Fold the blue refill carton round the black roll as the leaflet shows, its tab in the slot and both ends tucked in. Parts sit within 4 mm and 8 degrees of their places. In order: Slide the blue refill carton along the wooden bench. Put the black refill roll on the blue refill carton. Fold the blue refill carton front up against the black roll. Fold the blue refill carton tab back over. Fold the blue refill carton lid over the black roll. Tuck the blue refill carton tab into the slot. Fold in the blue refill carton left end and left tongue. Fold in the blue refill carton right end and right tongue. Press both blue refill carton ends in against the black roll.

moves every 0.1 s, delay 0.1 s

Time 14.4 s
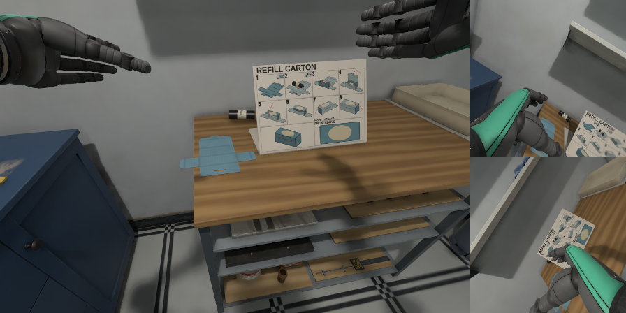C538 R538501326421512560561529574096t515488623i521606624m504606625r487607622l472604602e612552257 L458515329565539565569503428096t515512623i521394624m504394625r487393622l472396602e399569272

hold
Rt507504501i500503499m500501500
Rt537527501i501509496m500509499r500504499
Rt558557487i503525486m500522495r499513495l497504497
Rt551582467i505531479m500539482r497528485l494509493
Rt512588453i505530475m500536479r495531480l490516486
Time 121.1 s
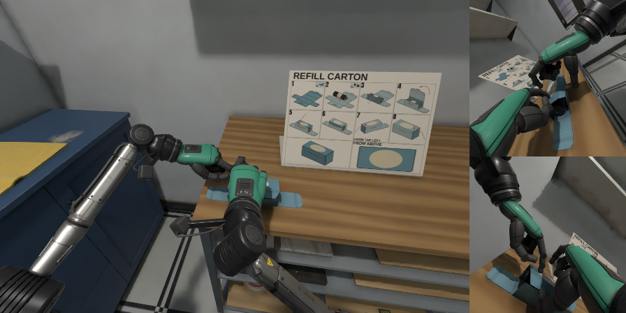C538 R501586333504576564505435576042t516510621i515589622m506544574r490540566l478539560e566602245 L486596345534594504407535488000t533422595i531396623m506459564r490462559l478463555e415585271

R508486489499492500500t501493504i500503503 Li499500500
R514488490499494500500t499497500 Li499499500
R518491490500495500500t499497500i500501500e526495493 Li499498500
R518494491500496500500 Li498498500
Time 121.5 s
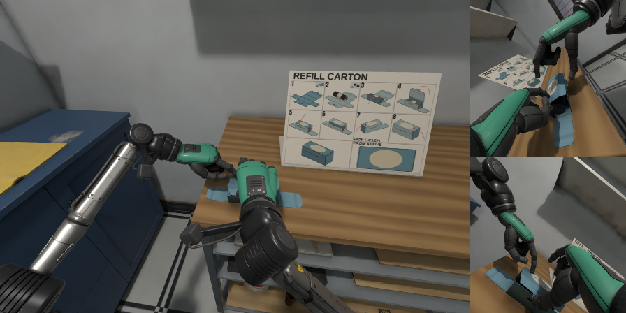C538 R506581329498577564498436577050t516503625i515592625m506544574r490540566l478539560e575601243 L486596345534594504407534488000t533422595i530394622m506459564r490462559l478463555e415585271

R515496494 Li499497499
R508499497500499500500 L500500500i499497499
R502500499
hold
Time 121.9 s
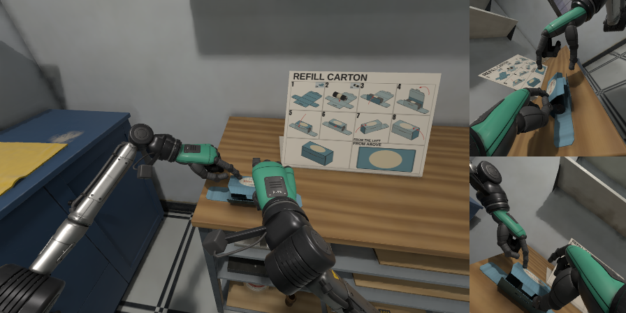C538 R510580327496577564495436577051t515501625i515592625m506544574r490540566l478539560e579600241 L486596345534594504407534488000t533422595i528390622m506459564r490462559l478463555e415585271

hold
hold
hold
hold
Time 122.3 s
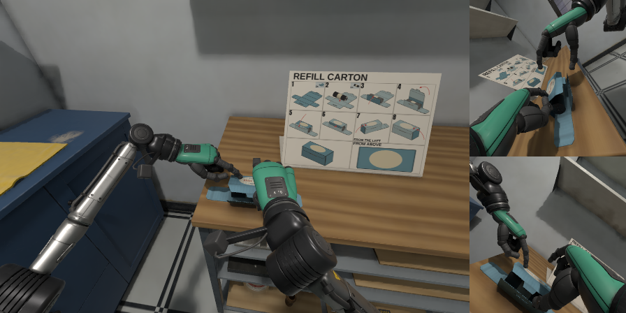C538 R510580327496577564495436576051t515501625i515592625m506544574r490540566l478539560e579600241 L486596345534594504407534488000t533422595i528390621m506459564r490462559l478463555e415585271

R500499499
hold
hold
Li501500499
hold
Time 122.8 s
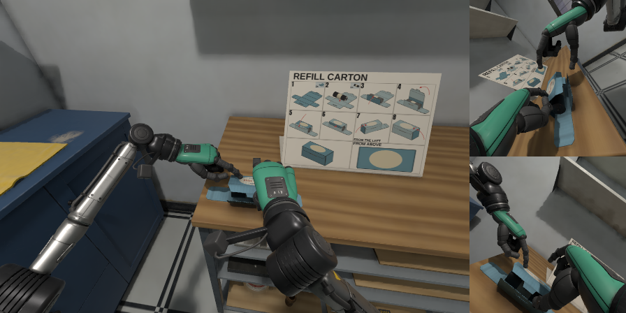C538 R510580327496577564495436576051t515501625i515592625m506544574r490540566l478539560e579600241 L486596345534594504407534488000t533422595i528390621m506459564r490462559l478463555e415585271

R510501502498499504500 L500498502
R528503507496497510500 L501494505i501501500
R541503512495495513500 L502490511i501500500
R546501515494495513500 L503487517i500501501
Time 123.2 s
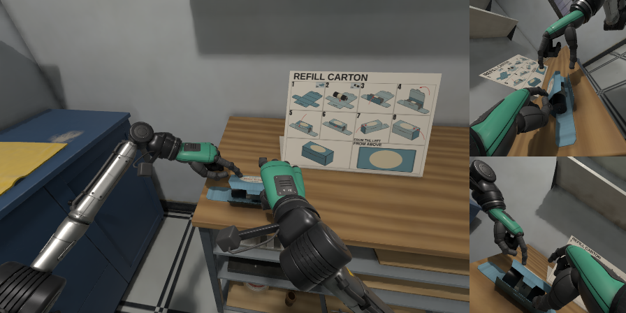C538 R518581329488578561499439579051t515501625i515592625m506544574r490540566l478539560e589597236 L486594347534594504407534488000t533422595i529390620m506459564r490462559l478463555e417584274

R538505522496497510500e531483491 L500483523
R523516531498499505500 L495478528
R510523532 L490481523501497498500
R502521526 L487490510501491496500
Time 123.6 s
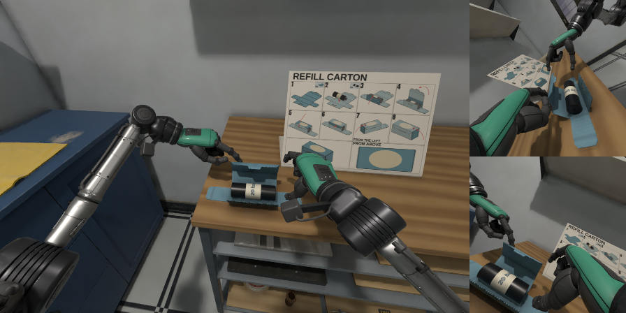C538 R530586340476579556502443582051t515501625i515592625m506544574r490540566l478539560e596593235 L485587357534594504407534487000t533422595i529390621m506459564r490462559l478463555e420577281

R498520515501500500500 L486499499502488494500
R498523506 L487501494503487493500
R498523502 L486502490502487494500e480516474
R499519501 L484504486501489495500
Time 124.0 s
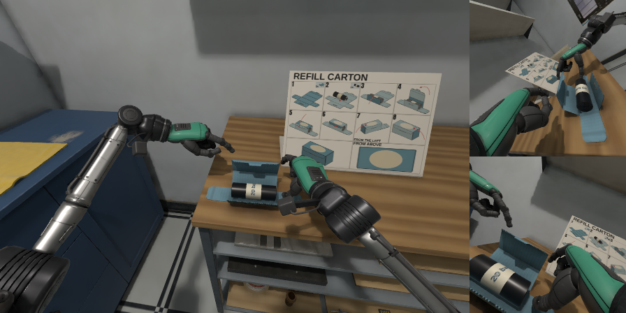C538 R530595346476579556502443582051t515501625i515592625m506544574r490540566l478539560e593595235 L480586357540590514414543473000t533422595i529391621m506459564r490462559l478463555e413583272

R499513501 L485508483501493496500
L490511483
Rt499495499 L495510489
Rt499493499 L498506496
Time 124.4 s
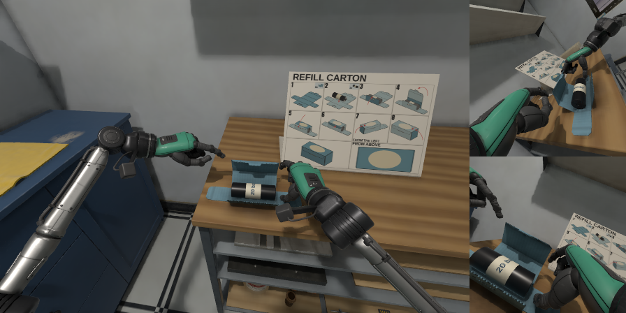C538 R530597346475579556502443582046t516507625i515592625m506544574r490540566l478539560e593596235 L474589351543588519419547466000t533422595i529391621m506459564r490462559l478463555e408588263

Rt499492499
Rt499491499 L500501502
hold
Rt499490500 L507504500500499499500
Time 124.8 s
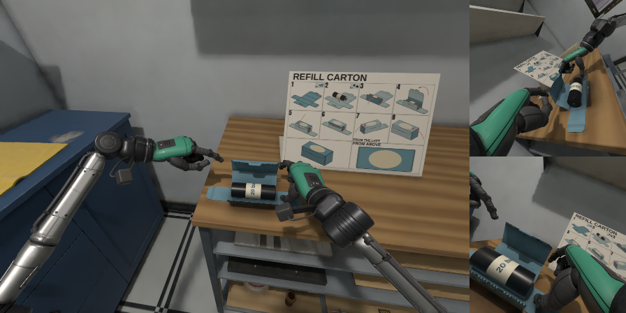C538 R530597346475579556502443582047t515506624i515592625m506544574r490540566l478539560e593596235 L474589350543588518418547466000t533422595i529391621m506459564r490462559l478463555e408588263

Rt499489500 L519509498500499498500
Rt499489500 L525511496500499498500
Rt499488499 L522509496501500498500
Rt499487498 L515504503500500499500
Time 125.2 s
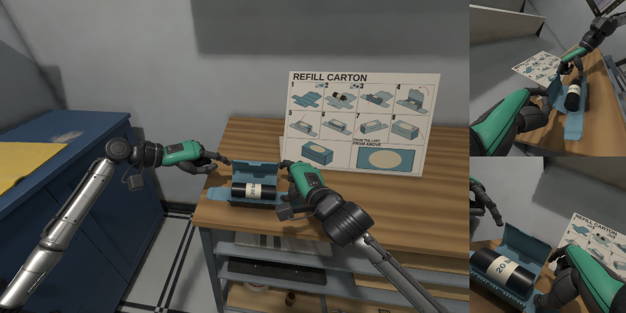C538 R530597346475579556502443582047t515505625i515592625m506544574r490540566l478539560e593596235 L482592348545587519420549465000t533422595i529391621m506459564r490462559l478463555e411591261

L509499514499498502500
Rt499486498 L506496522498497505500
Rt499486498 L507497525497496507500
Rt499485498 L507500525496496508500
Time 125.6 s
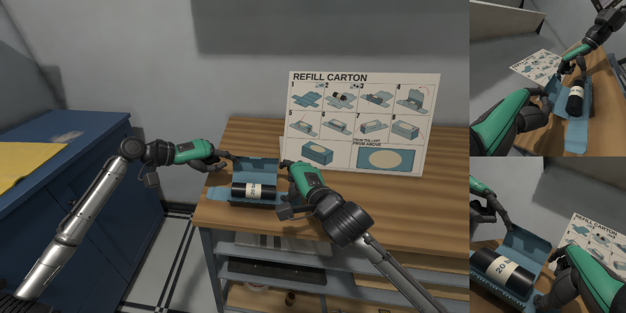C538 R530597346476579556502443582048t515505624i515592625m506544574r490540566l478539560e593596235 L485592354541589519419545462000t533422595i529391621m506459564r490462559l478463555e414588268

L507504524496496509500
R500511502 L507509523496495508500
L507512522496495508500
L507516520496495508500
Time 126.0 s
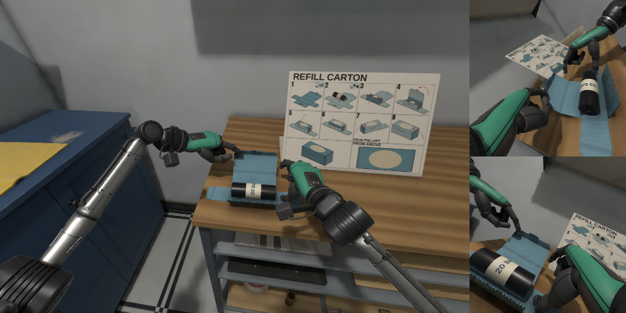C538 R530597346476579556502443582048t515504624i515592625m506544574r490540566l478539560e593596235 L488596364527595514417530454000t533422595i529391621m506459564r490462559l478463555e420583277

L507519517496495508500
L507522515495496508500i499498500
Rt499486497 L507523513495496508500
L506520511497496506500
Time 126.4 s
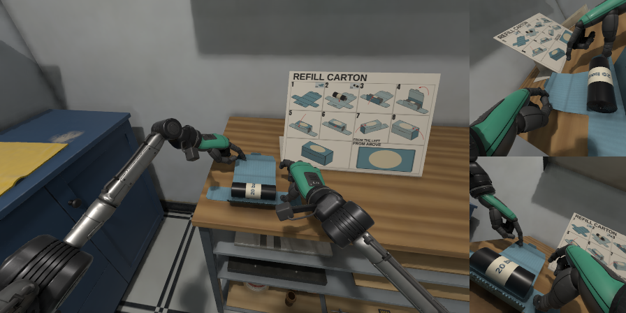C538 R530597346476579556502443582048t515504624i515592625m506544574r490540566l478539560e593596235 L490603369516598509417518448000t533422595i529390622m506459564r490462559l478463555e427579283

Rt500486497 L504513507499498503500i499498499
Rt501488498 L501511504i499499499
Rt502489498 L501514500
Rt503490498 L501515499
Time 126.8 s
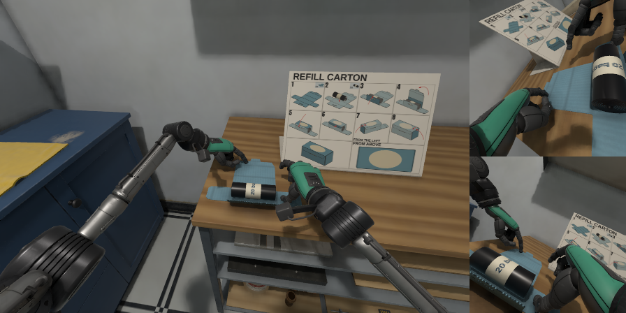C538 R530597346476579556502443582049t516504623i515592625m506544574r490540566l478539560e593596235 L491608372512599508417515446000t533422595i529388621m506459564r490462559l478463555e428579283

Li500502501
Rt503488498 Li501502501
Rt502488499 Li501503501
Rt502487499 Li501504502
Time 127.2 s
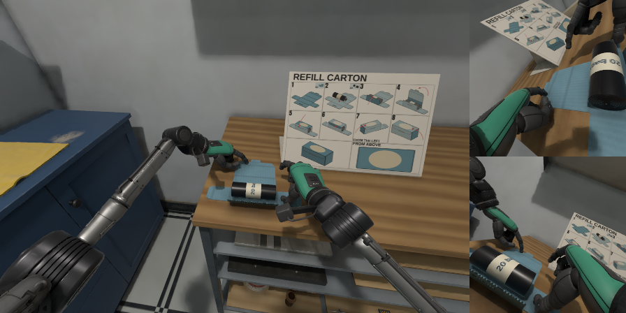C538 R530598346476579556502443582048t516504621i515592625m506544574r490540566l478539560e593596235 L492609371514598510418517446000t533422595i528386619m506459564r490462559l478463555e428580283

Rt503487499 L501510500
hold
Rt502487499 Li500505502
Rt503487499 Li500506503
Rt502487499 Li500507503
Rt503487499
Rt502487498 Li501508503
hold
Li501509503
Rt503488499
Rt502487499 Li500509503
Li500509503
Li500510503
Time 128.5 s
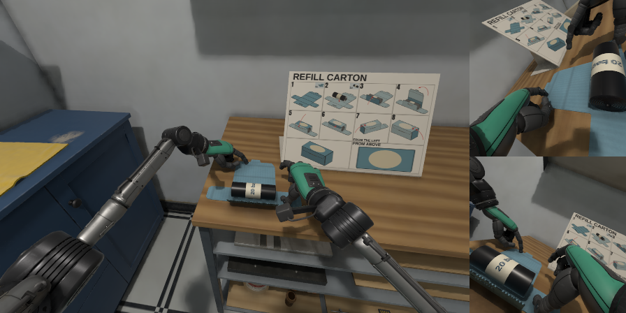C538 R530597346476579556502442582049t517503621i515592625m506544574r490540566l478539560e593596235 L492609372515598510418518445000t533422595i529389621m506459564r490462559l478463555e428581282

Li500510504
hold
Li500510504
hold
Li500510503
hold
Li500511503
hold
Li500511504
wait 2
Li500512504
R499507502
R500502503
R500497504t501488499
R500494504t502489499
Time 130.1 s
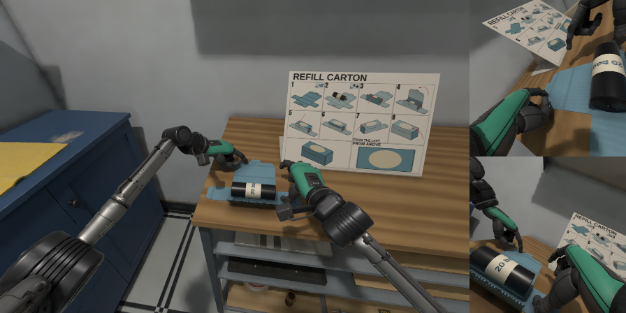C538 R530597347476579556502443582052t518500621i515592625m506544574r490540566l478539560e593595236 L492609372515598510418518445000t533422595i529390621m506459564r490462559l478463555e428581282

R500492503t501492499
R500489502t498503501 Li499512503
R499483500t497513500i500494494
R498473497498500499500t498521492i500489485e506491513
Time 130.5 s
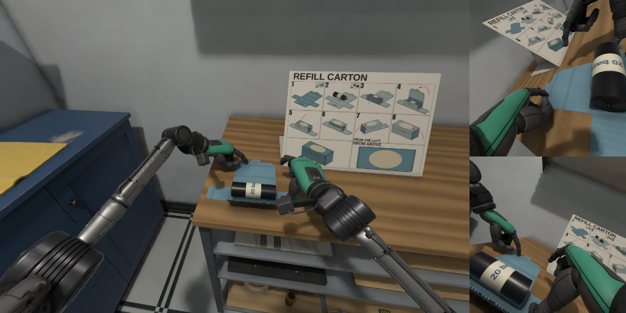C538 R530593347476579556502442582059t518493621i515591625m506544574r490540566l478539560e593595238 L492609371515598510418518446000t533422595i529390621m506459564r490462559l478463555e428580282

R495471499496499498500t499520485i501488483e505488521
R491484508492497496500t500515486i501491488
R487499516488496495500t498505497i500497499m500500499 Li499512504
R485507520486496494500t499499499i500500499m500499500
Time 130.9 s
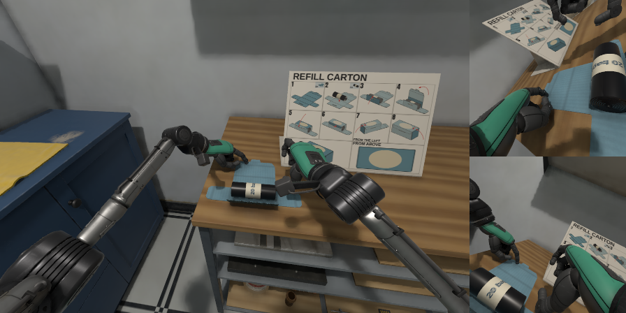C538 R527584348478584549498449586028t517517608i516577608m506544574r490540566l478539560e592589249 L492609371515598510418518445000t533422595i529390621m506459564r490462559l478463555e428580282

R485509521485496493500t500501499i500498500m500499500
R485510522485495492500t501508496i501492496m500500499r500500499l501500499
R484511524485495492500t500499499i500498500m500501500r500501500l501500500
R484511527486494492500t500500499i500501500r500500501
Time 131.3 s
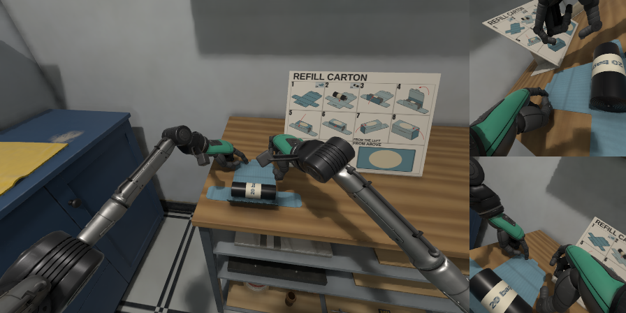C538 R520589357487596525486473595022t516521606i517572607m506543574r490540565l479539559e583583264 L492609371515598510418518446000t533422595i529390621m506459564r490462559l478463555e428580282

R486511529486493492500t500498500m500500501r500500501
R489510532487492491500 Li499513504
R491512534487492492500
R495518536487493493500
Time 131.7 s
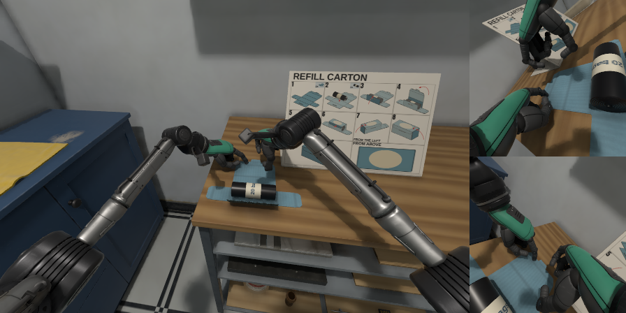C538 R515593367496600507474492596025t516519606i516575608m506544575r490540566l479539560e570571278 L492609371515598510418518446000t533422595i529390621m506459564r490462559l478463555e428580282

R499525533489494495500
R501527523494497498500
R502524512499499499500
R502515506501500500500
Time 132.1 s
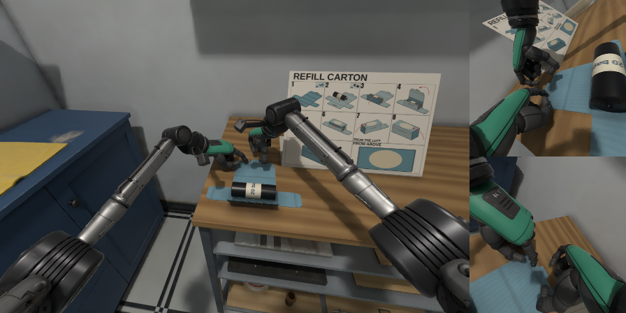C538 R515602378502600492467508594025t516519606i516575608m506544575r490540566l479539560e559563284 L492609371515598510418518446000t533422595i529390621m506459564r490462559l478463555e428580282

hold
hold
hold
hold
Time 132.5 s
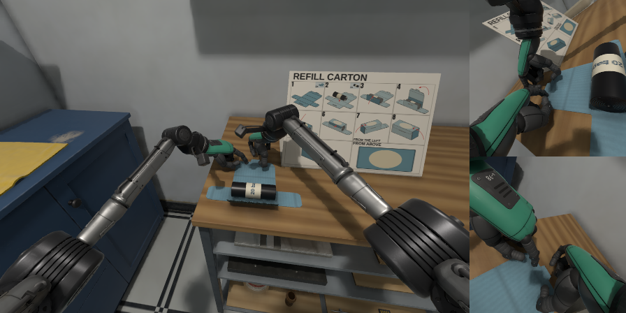C538 R515605378502600494467507594025t516519606i516575608m506544575r490540566l479539560e559564284 L492609371515598510418518446000t533422595i529390621m506459564r490462559l478463555e428580282

hold
R501502502
R500503503
R500502502
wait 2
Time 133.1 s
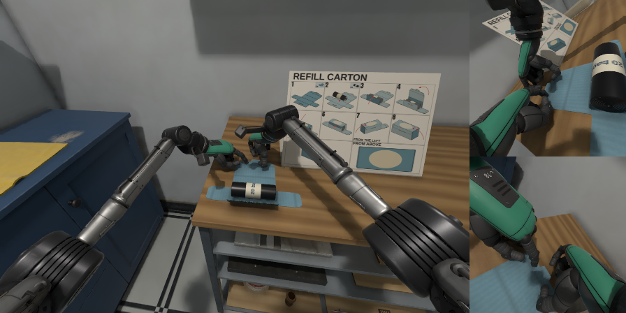C538 R515605379502600494467507594025t516519606i516575608m506544575r490540566l479539560e559564284 L492609371515598510418518446000t533422595i529390621m506459564r490462559l478463555e428580282

hold
R500504501
R500508500
R500508499
R500506499
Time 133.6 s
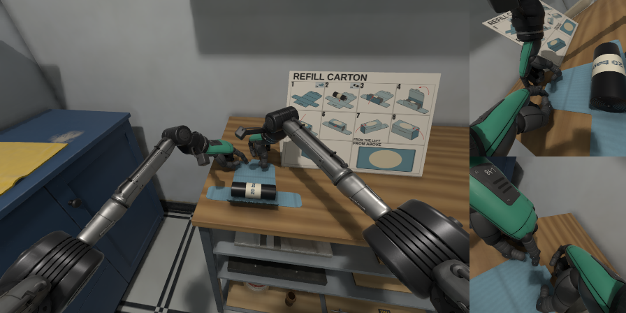C538 R515607378502600494467507594025t516519606i516575608m506544575r490540566l479539560e559565283 L492609371515598510418518446000t533422595i529390621m506459564r490462559l478463555e428580282

R500504498
R500503497
R500502495
R499502494
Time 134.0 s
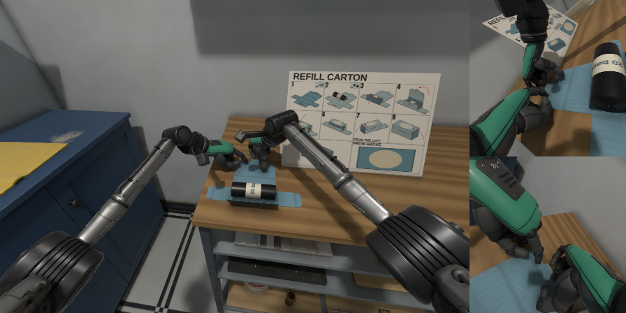C538 R515607377502600494467506594025t516519606i516575607m506544575r490540566l479539560e560567282 L492609371515598510418518446000t533422595i529390621m506459564r490462559l478463555e428580282

hold
Ri500498500
Li499513504
Ri500497500
Ri500496500
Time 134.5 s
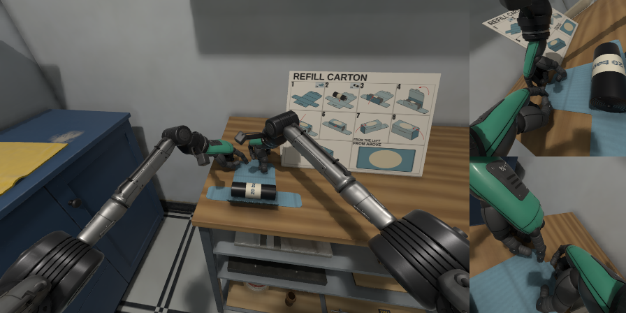C538 R515607376502600494467506594026t516519606i516577608m506544575r490540566l479539560e561567282 L492609371516598510418519446000t533422595i529390621m506459564r490462559l478463555e428580282

R500501500
R500500499i501495500
R499499499
R499499499
R499500498
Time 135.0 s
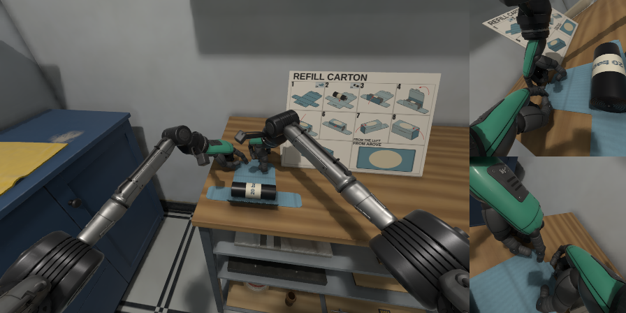C538 R514606375502600494467506594025t516519606i516575608m506544575r490540566l479539560e561567282 L492609371516598510418519446000t533422595i529390621m506459564r490462559l478463555e428580282

R500500498
R500500499
R500500498
R500500498i500499499
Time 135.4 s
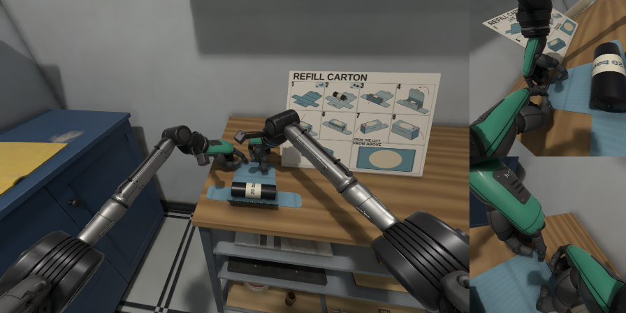C538 R514606374502600494467507594025t516519606i517574608m506544575r490540566l479539560e562568281 L492609371516598510418519446000t533422595i529390621m506459564r490462559l478463555e428580282

R500501498
R500502498
R499503497
R500504498i500500499
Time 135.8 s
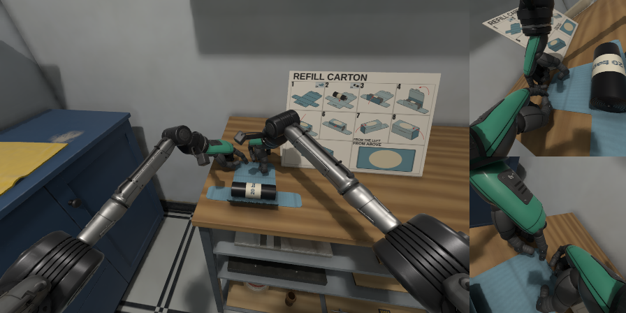C538 R514606373502600494467507594025t516519606i517573607m506544575r490540566l479539560e563569281 L492609371515598510418518446000t533422595i529390621m506459564r490462559l478463555e428580282

R500505498i499500500 Li498513504
R500506499
R500507499i499501501
R500507500
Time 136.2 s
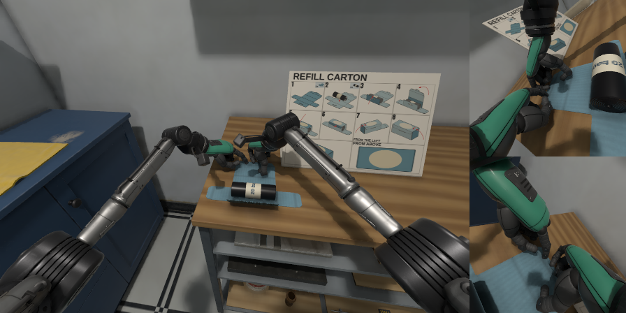C538 R514607372502600494467506594025t516519606i517573606m506544575r490540566l479539560e564570280 L492609371515598510418518446000t533422595i528390621m506459564r490462559l478463555e428580282

Ri499501501 Li499513504
R500501502i499501502
R501496503i499502502
R501493507i499502502
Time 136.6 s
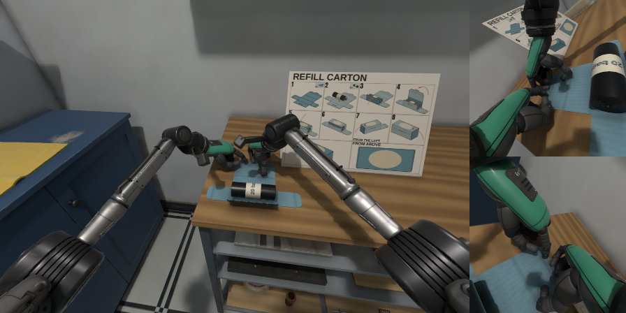C538 R514607372502600494467506594025t516519606i516574607m506544575r490540566l479539560e564570281 L492609371515598510418518446000t533422595i528390621m506459564r490462559l478463555e428581282

R501492511
R501496514 Li499513504
R502501514i500499499
R501504510
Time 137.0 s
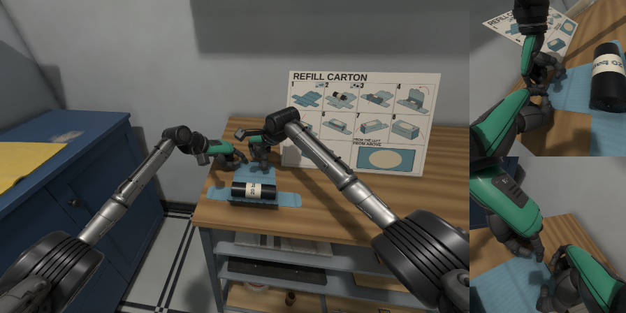C538 R514604376502600494467507594026t516519606i516576608m506544575r490540566l479539560e560566283 L492609371515598510418518446000t533422595i528390621m506459564r490462559l478463555e428580282

R501504506
Li499513504
hold
R500502501
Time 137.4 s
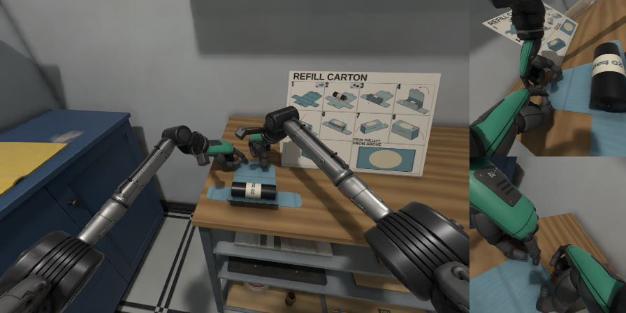C538 R515605378502600494467507594025t516519606i516575608m506544575r490540566l479539560e559565283 L492609371515598510418518446000t533422595i529390621m506459564r490462559l478463555e428580282

hold
hold
hold
R501502500 L503507501
R502502500499500500500 L506502503
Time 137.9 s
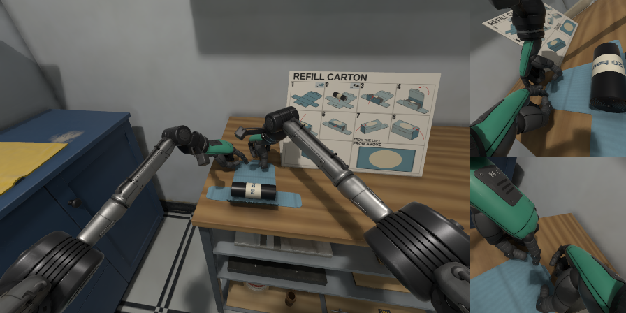C538 R515605378502600494467507594025t516519606i516575608m506544575r490540566l479539560e559565283 L492608371515598510418518446000t533422595i529390622m506459564r490462559l478463555e428580283

R502502500 L507499503
R501501500 L505497502i499509502
R501502499 L501494500i500503500
R501501499 L497490497i501500500
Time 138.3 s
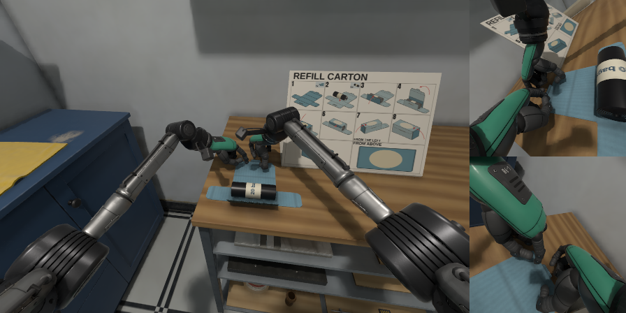C538 R515606377502600493467508594025t516519606i516575608m506544575r490540566l479539560e560565282 L494606372513599508418516446000t533422595i528401625m506459564r490462559l478463555e430578284

R501500499 L486487485499502502500i501498499
R501500498 L475487475499505502500i501491498
L471492475499510502500i500490497
R501501498 L472496481498514503500
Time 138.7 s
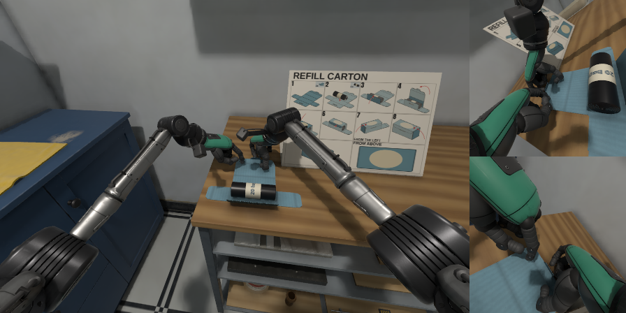C538 R516606376502600493467507594025t516519606i516575608m506544575r490540566l479539560e561566282 L486601364511599507413513452000t533422595i529394623m506459564r490462559l478463555e422579281

R502502499 L477498485497516504500
R502502499 L481499485498517504500
R501501499 L485499483499517503500
R501501498 L488500482499517503500
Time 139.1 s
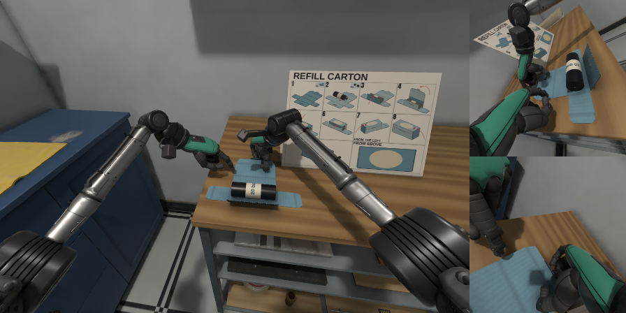C538 R516607376502600493467507594025t516519606i516575608m506544575r490540566l479539560e561567282 L478601358507600503405507471000t533422595i529391622m506459564r490462559l478463555e417577280

R501501498 L490502480499517503500
R502501499 L492505479499516502500
R502501499 L495511483499510501500
R501501498 L497517488
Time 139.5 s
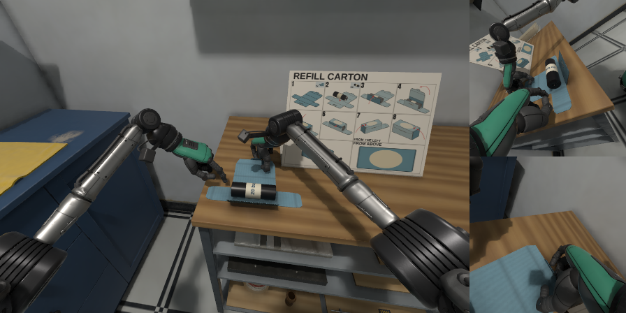C538 R517607376502600493467507594025t516519606i516575608m506544575r490540566l479539560e562567281 L473602350504600501400504493000t533422595i529391622m506459564r490462559l478463555e414577278

L497519494
L495518499
R500501500 L496515500499500501500
hold
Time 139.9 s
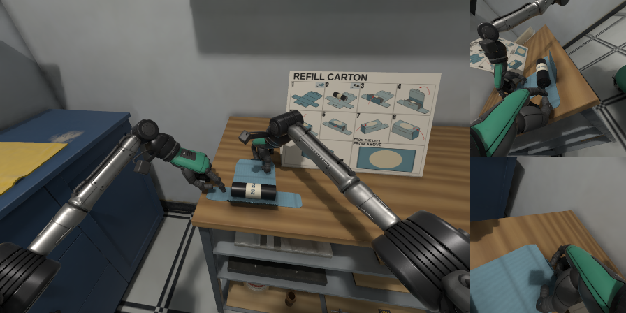C538 R517607375502600493467507594025t516519606i516575607m506544575r490540566l479539560e562568282 L472607348507600501400507495000t533422595i529384619m506459564r490462559l478463555e413580276

Li500505502
hold
R500500501499501500500 Li500507503
R499500498495504499500
